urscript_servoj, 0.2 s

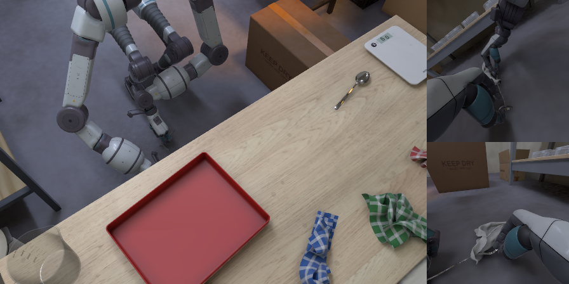R joints 70 41 -63 74 109 -46 -54, 582 -153 31, -45 30 -84, 54 84 1, 0, tips 12 59 149, 27 60 152, 5 70 155. L joints 61 11 -92 97 -23 -93 101, 403 -166 69, 0 0 -100, -98 -18 0, 33, tips 22 -31 153, 30 -84 155, 6 -84 154. Torso joints 18. Base. Camera 1401 -523 1790, -41 29 -87, 58 82 0
servoj([1.2133, 0.7173, -1.1075, 1.2906, 1.8976, -0.7975, -0.9342]) # right
rq_move(255) # right
set_thumb([0.012, 0.059, 0.149]) # right
set_index([0.027, 0.060, 0.152]) # right
set_middle([0.005, 0.070, 0.155]) # right
servoj([1.0690, 0.2005, -1.5984, 1.7007, -0.4038, -1.6251, 1.7663]) # left
rq_move(185) # left
set_thumb([0.022, -0.031, 0.153]) # left
set_index([0.030, -0.084, 0.155]) # left
set_middle([0.006, -0.084, 0.154]) # left
set_torso([0.018])
set_base([0.000, 0.000, 0.0000])

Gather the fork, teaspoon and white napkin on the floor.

servoj([1.2125, 0.7172, -1.1068, 1.2909, 1.8979, -0.7966, -0.9362]) # right
set_thumb([0.025, 0.083, 0.138]) # right
set_index([0.029, 0.046, 0.145]) # right
set_middle([0.007, 0.056, 0.149]) # right
servoj([1.0739, 0.1990, -1.6014, 1.6882, -0.4009, -1.6056, 1.7591]) # left
rq_move(188) # left
set_thumb([0.022, -0.033, 0.153]) # left
set_index([0.030, -0.083, 0.155]) # left
set_middle([0.005, -0.084, 0.154]) # left
set_base([0.000, 0.000, -0.0001])
